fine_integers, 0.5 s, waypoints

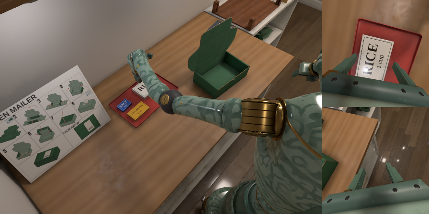R 499 -97 142, 52 -3 -86, -8 -100 -1, 60. L 453 636 40, 17 -12 -98, -56 -83 0, 103. Base. Camera -364 469 989, 58 7 -81, 11 -99 0
49943,-9684,14194,30118,-1191,8389,5951,45255,63646,3968,29243,-9049,3133,10259,0,0,0

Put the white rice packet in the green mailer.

49938,-9675,14182,30122,-1191,8385,5951,45275,63656,2165,29324,-9047,3119,10259,-10,15,-3
